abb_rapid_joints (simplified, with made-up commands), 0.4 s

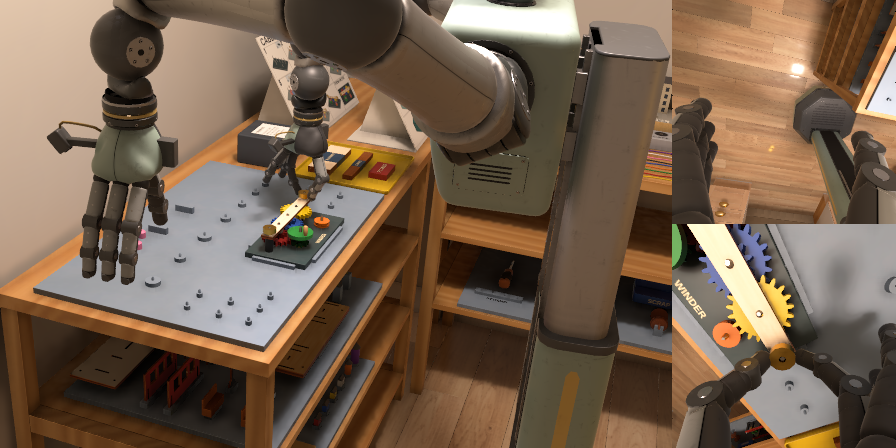R joints 91 70 -110 115 -73 -7 164, 419 -374 80, 0 0 -100, 86 -50 0, 20, tips 0 -21 145, 23 89 139, 0 17 147, -23 89 139. L joints 152 58 -143 114 -83 27 -137, 447 391 326, 0 0 -100, 0 -100 0, 126, tips 0 76 145, 23 -74 147, 0 -74 147, -23 -74 147. Torso joints 789. Base. Camera 48 1259 806, 16 -89 -43, -98 -21 6
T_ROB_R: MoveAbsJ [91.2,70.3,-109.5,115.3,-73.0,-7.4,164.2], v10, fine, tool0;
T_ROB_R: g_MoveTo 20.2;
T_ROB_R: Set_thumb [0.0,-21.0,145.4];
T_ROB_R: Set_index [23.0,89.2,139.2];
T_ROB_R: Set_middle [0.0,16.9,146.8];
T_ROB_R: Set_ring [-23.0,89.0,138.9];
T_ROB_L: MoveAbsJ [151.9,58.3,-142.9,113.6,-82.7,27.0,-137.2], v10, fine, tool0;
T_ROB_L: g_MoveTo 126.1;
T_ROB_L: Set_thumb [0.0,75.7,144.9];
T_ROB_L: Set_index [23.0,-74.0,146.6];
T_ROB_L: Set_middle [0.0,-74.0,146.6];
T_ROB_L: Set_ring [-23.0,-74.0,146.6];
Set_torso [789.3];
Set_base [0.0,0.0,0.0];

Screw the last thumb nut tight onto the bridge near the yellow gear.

T_ROB_R: MoveAbsJ [91.2,70.3,-109.4,115.2,-73.1,-7.2,163.2], v10, fine, tool0;
T_ROB_R: g_MoveTo 19.9;
T_ROB_R: Set_thumb [0.0,-22.0,145.3];
T_ROB_R: Set_index [23.0,88.9,139.4];
T_ROB_R: Set_middle [0.0,17.0,146.8];
T_ROB_R: Set_ring [-23.0,88.6,139.1];
Set_base [0.0,-0.1,0.0];
